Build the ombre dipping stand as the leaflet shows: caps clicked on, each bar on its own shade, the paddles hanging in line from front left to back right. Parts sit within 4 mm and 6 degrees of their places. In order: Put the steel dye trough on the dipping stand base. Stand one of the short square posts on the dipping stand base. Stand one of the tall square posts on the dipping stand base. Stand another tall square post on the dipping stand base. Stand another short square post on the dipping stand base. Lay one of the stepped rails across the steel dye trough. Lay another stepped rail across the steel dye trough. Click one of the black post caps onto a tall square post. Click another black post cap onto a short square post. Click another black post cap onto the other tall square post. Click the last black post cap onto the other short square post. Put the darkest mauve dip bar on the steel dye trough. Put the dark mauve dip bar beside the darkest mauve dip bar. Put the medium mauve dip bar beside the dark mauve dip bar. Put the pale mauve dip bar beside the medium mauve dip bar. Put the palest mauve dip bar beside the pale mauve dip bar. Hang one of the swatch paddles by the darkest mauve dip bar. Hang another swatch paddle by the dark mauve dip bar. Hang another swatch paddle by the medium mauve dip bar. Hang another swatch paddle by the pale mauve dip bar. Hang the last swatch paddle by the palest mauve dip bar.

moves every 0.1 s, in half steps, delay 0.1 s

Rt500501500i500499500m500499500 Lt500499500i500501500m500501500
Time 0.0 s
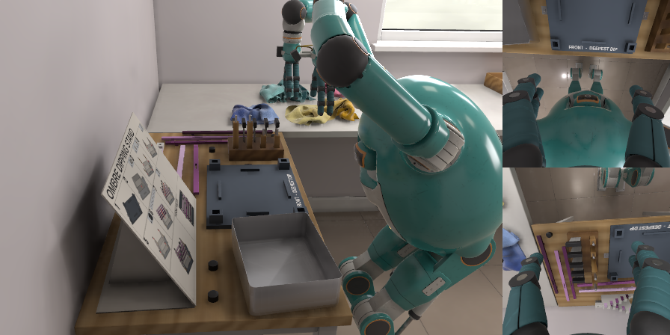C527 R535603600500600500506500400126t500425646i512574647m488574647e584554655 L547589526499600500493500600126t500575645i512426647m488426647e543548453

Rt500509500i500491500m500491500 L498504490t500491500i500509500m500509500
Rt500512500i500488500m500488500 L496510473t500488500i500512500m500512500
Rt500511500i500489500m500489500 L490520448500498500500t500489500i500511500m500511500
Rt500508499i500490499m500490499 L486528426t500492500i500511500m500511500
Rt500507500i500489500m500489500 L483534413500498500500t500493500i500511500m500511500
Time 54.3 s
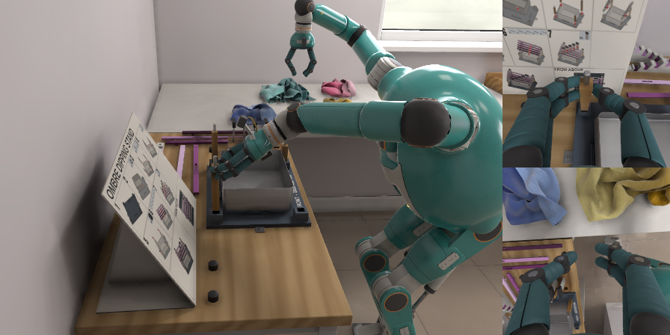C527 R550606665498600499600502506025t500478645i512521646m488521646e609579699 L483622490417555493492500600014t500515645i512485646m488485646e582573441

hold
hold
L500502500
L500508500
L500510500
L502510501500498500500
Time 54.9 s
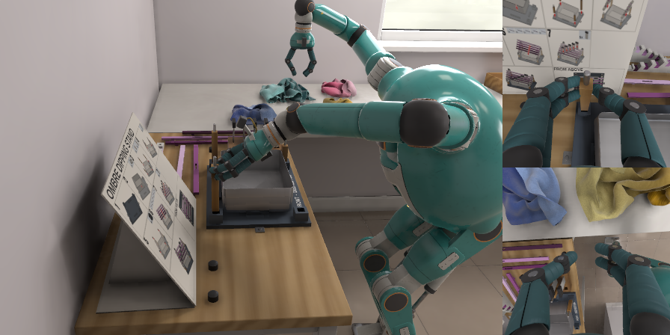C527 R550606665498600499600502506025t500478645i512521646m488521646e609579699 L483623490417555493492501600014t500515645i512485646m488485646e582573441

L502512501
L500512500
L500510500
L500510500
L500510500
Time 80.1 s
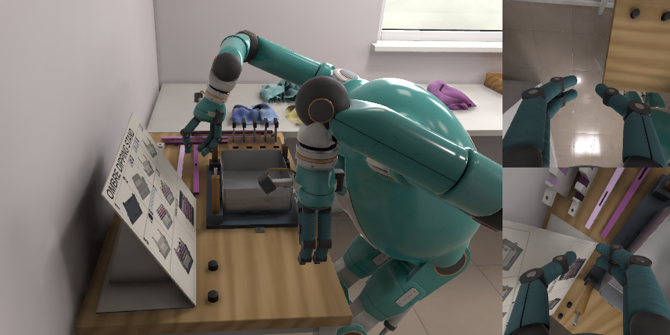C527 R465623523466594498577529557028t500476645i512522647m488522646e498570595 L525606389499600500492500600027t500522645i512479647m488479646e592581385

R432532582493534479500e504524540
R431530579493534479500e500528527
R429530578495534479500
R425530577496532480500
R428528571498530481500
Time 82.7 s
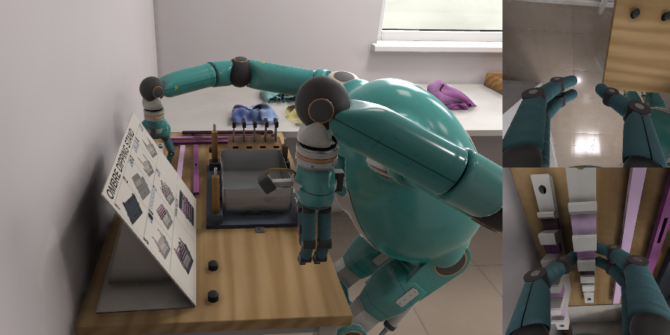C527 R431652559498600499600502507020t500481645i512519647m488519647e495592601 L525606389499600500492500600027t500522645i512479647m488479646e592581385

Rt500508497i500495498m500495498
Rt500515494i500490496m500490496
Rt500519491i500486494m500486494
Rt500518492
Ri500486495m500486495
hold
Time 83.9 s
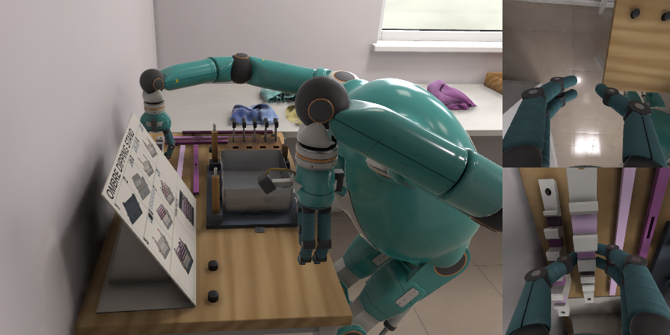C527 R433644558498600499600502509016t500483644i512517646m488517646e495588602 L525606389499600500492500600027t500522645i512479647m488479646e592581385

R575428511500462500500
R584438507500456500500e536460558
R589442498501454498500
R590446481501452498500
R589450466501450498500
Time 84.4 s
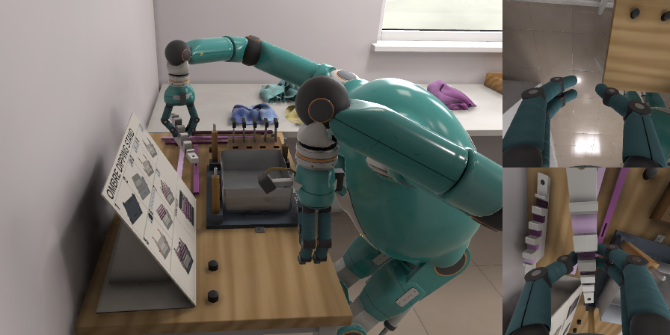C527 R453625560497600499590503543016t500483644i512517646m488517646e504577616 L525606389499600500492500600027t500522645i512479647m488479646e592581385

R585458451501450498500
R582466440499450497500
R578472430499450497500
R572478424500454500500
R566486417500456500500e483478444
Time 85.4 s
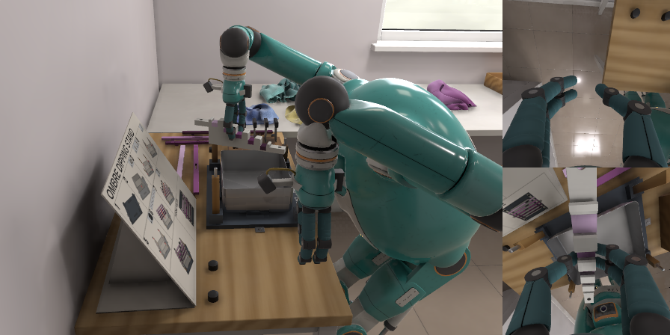C527 R493612521499600498526502597016t500483644i512517646m488517646e499568596 L525606389499600500492500600027t500522645i512479647m488479646e592581385

R539496401498470499500
R535502404498470499500
R530526419499474502500e503504423
R522550439499482502500
R512552468498490499500
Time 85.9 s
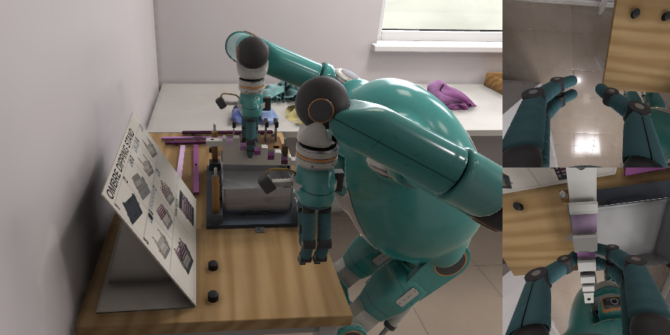C527 R503613496499600499497501600016t500483644i512517646m488517646e498567570 L525606389499600500492500600027t500522645i512479647m488479646e592581385

R503540490
R500520500
hold
hold
hold
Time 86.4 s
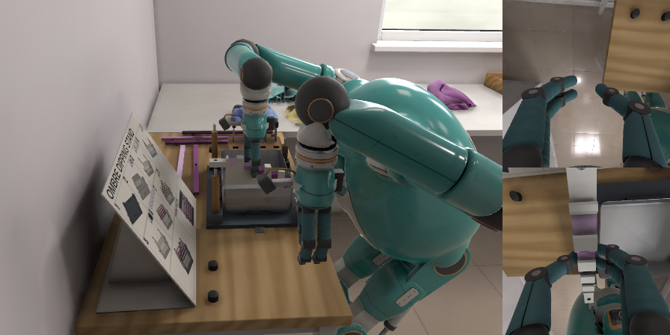C527 R505622491500600498493502600016t500483644i512517646m488517646e497572566 L525606389499600500492500600027t500522645i512479647m488479646e592581385

hold
hold
hold
R499500502
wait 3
R501500498502500501500
R502504496504500500500
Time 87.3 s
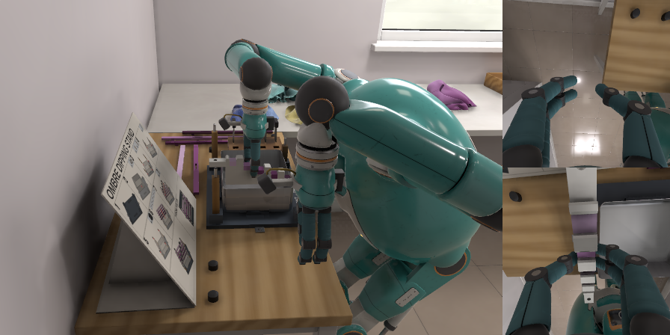C527 R505622491500600498493502600016t500483644i512517646m488517646e497572567 L525606389499600500492500600027t500522645i512479647m488479646e592581385

R502506496
R501508498
R500510500
R500510500
R500508500
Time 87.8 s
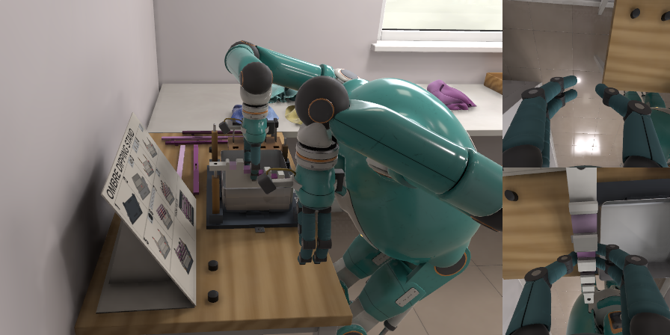C527 R505625491500600500493500600016t500483644i512517646m488517646e497573565 L525606389499600500492500600027t500522645i512479647m488479646e592581385

R500508500
R502510501
R502510501
R500510500
R498508499
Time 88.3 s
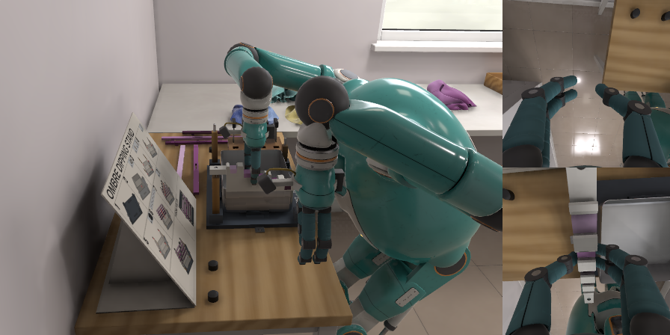C527 R505628491500600500493500600016t500483644i512517646m488517646e497574565 L525606389499600500492500600027t500522645i512479647m488479646e592581385

R500508500
R500508500
R500506500
R500502500
hold
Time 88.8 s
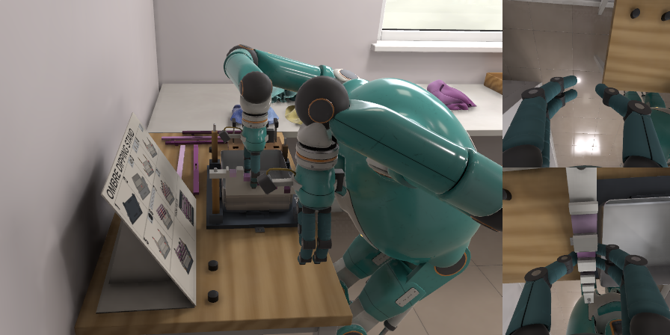C527 R505630491500600500493500600016t500483644i512517646m488517646e496575565 L525606389499600500492500600027t500522645i512479647m488479646e592581385

hold
R500500500t500509497i500493498m500493498
Rt500500499i500499500m500499500
Rt500498500i500501500m500501500
Rt500498500i500503500m500503500
Rt500498500i500504500m500504500
Rt500498500
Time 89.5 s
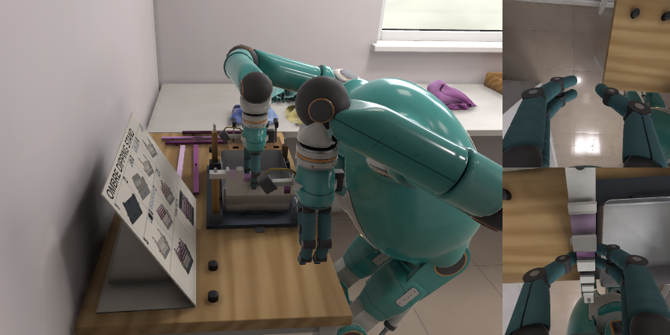C527 R505630491500600500493500600021t500481645i512519647m488519647e496575565 L525606389499600500492500600027t500522645i512479647m488479646e592581385

hold
Rt500498500
Ri500501500m500501500
Rt500498501
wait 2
R500484500
R500462500
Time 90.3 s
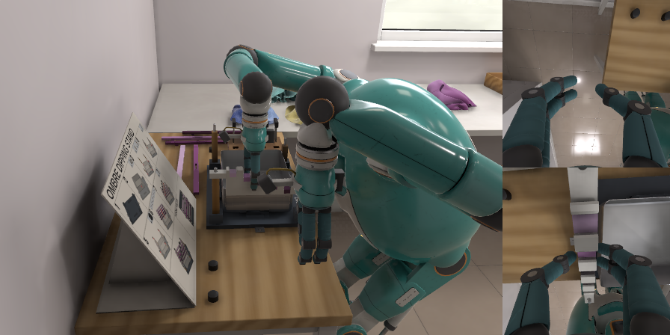C527 R505630491500600500493500600028t500477646i512522647m488522647e496575565 L525606389499600500492500600027t500522645i512479647m488479646e592581385

R500438500
R498420504502498501500
R487418518501490503500
R472430537499480502500
R454466560501468503500
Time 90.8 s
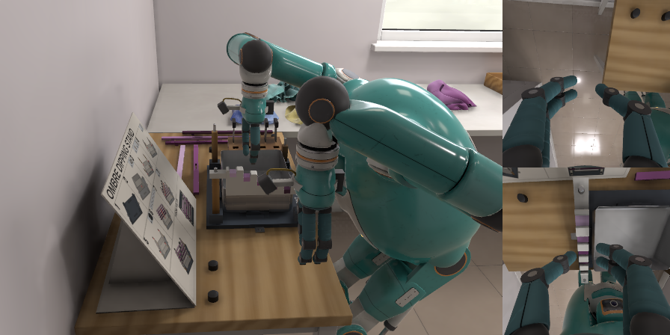C527 R503611494498600500487500599028t500477646i512522647m488522647e499567566 L525606389499600500492500600027t500522645i512479647m488479646e592581385

R443502572500460504500
R437522576502458505500
R434526574502456505500e493524572
R431528570502456505500
R429526565504456506500
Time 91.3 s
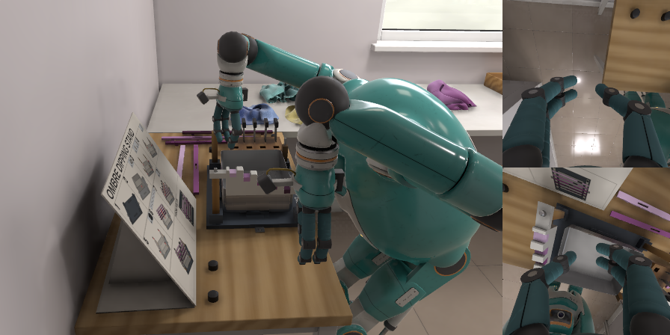C527 R486612513494600499451498587028t500477646i512522647m488522647e496571584 L525606389499600500492500600027t500522645i512479647m488479646e592581385

R425526561504456506500
R421526559504456506500
R419526558504456506500
R419526553504456506500
R416526547505456507500
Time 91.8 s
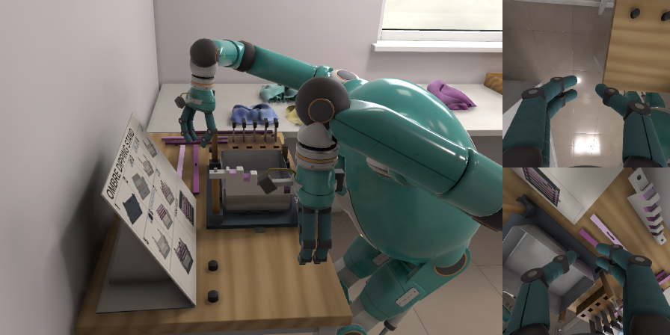C527 R464620530488599498421491560028t500477646i512522647m488522647e496579598 L525606389499600500492500600027t500522645i512479647m488479646e592581385

R412526545505458507500
R411526543505458507500
R411526538505458507500
R410526533508458506500
R409524530508460506500
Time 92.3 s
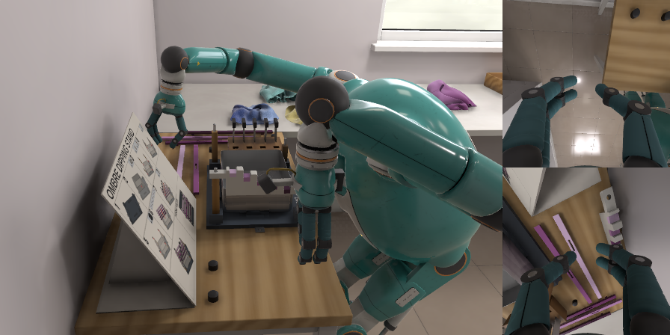C527 R440627542482598498404483524028t500477646i512522647m488522647e496585601 L525606389499600500492500600027t500522645i512479647m488479646e592581385

R413528526505462507500
R424532522505468507500
R451532513504478504500
R476528503503488504500
R491516500
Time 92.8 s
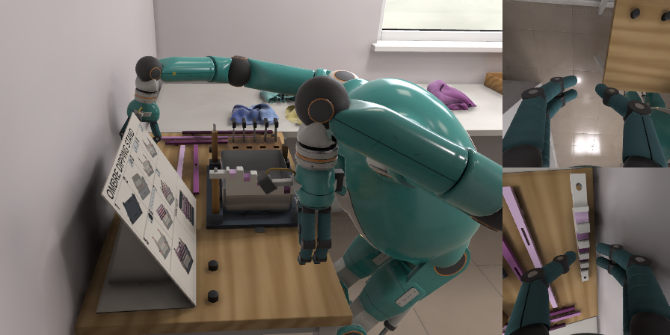C527 R420634548478598498402478496028t500477646i512522647m488522647e493589593 L525606389499600500492500600027t500522645i512479647m488479646e592581385

hold
hold
hold
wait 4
R501520498
R501540498
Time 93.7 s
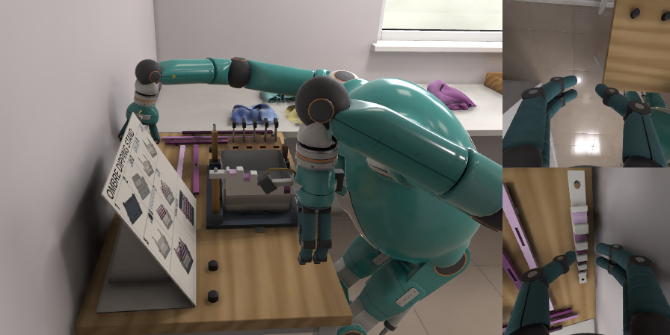C527 R420636548477597498403477495028t500477646i512522647m488522647e493590593 L525606389499600500492500600027t500522645i512479647m488479646e592581385

R500554500
R498556499498500499500
R500552500
R500540500
R500520500
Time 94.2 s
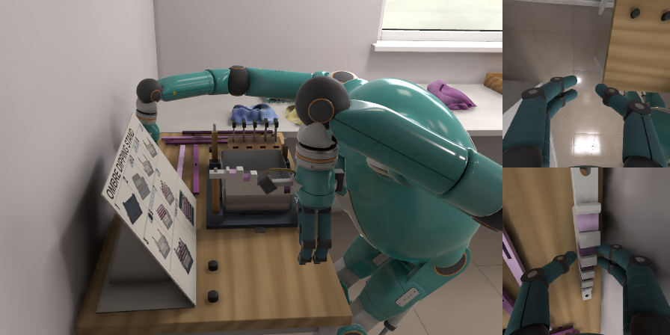C527 R420650548478597497403478495028t500477646i512522647m488522647e493597594 L525606389499600500492500600027t500522645i512479647m488479646e592581385

R500506500
hold
Rt500505500i500496500m500496500
Rt500506500i500495500m500495500
Rt500506500i500495500m500495500
Rt500505500i500495500m500495500
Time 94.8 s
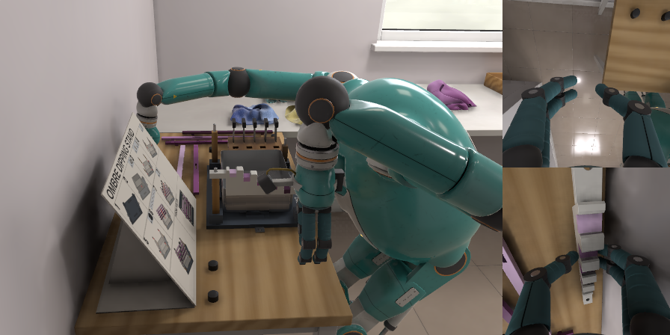C527 R420652547478597497403478495021t500481646i512519647m488519647e493598594 L525606389499600500492500600027t500522645i512479647m488479646e592581385

Rt500504499i500497499m500497499
Rt500511495i500492497m500492497
Rt500518492i500487495m500487495
Rt500520491i500485494m500485494
Ri500485494m500485494
hold
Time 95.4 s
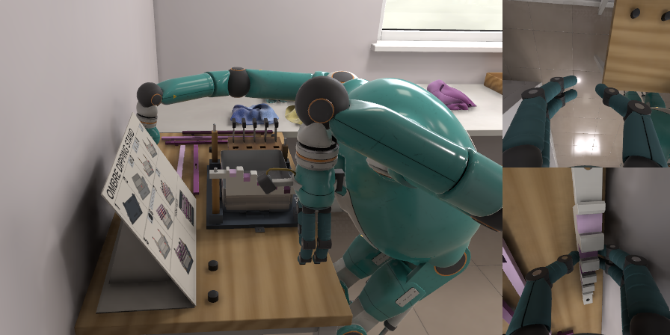C527 R420652548478597497403478495017t500483645i512517646m488517646e493598594 L525606389499600500492500600027t500522645i512479647m488479646e592581385

hold
R500480500
R502458501
R508430502500504500500
R521412504501512498500
